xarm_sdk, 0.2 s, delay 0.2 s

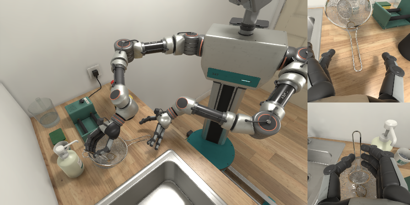R 780 -425 142, 89 -22 -39, -21 -98 6, 12, tips 0 -18 145, 23 13 146, 0 12 146, -23 11 146. L 548 -313 61, 64 -60 -47, -70 -72 -2, 117, tips 0 68 146, 23 -102 129, 0 -66 147, -23 -103 129. Base. Camera 996 -1 769, -63 -36 -68, -45 89 -5
right.set_servo_cartesian([780.2, -425.5, 142.0, 170.9, -66.8, -3.9])
right.set_gripper_position(82)
right.move_thumb(0.0, -17.5, 144.9)
right.move_index(23.0, 13.3, 146.1)
right.move_middle(0.0, 12.4, 145.8)
right.move_ring(-23.0, 11.4, 146.3)
left.set_servo_cartesian([548.4, -313.0, 61.1, -177.3, -61.7, -46.5])
left.set_gripper_position(787)
left.move_thumb(0.0, 68.5, 145.6)
left.move_index(23.0, -101.9, 129.4)
left.move_middle(0.0, -66.0, 147.2)
left.move_ring(-23.0, -102.5, 129.3)
base.move(0.0, 0.0, 0.0)

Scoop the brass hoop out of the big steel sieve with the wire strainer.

right.set_servo_cartesian([783.9, -438.5, 133.3, 170.7, -66.8, -4.3])
right.set_gripper_position(0)
right.move_thumb(0.0, 3.8, 135.6)
right.move_index(23.0, 2.0, 141.8)
right.move_middle(0.0, 0.2, 140.7)
right.move_ring(-23.0, -2.5, 140.3)
left.set_servo_cartesian([550.6, -316.9, 60.9, -172.0, -60.8, -54.0])
left.set_gripper_position(606)
left.move_thumb(0.0, 56.6, 145.2)
left.move_index(23.0, -102.3, 129.1)
left.move_middle(0.0, -48.1, 146.8)
base.move(-0.1, -0.1, 0.0)
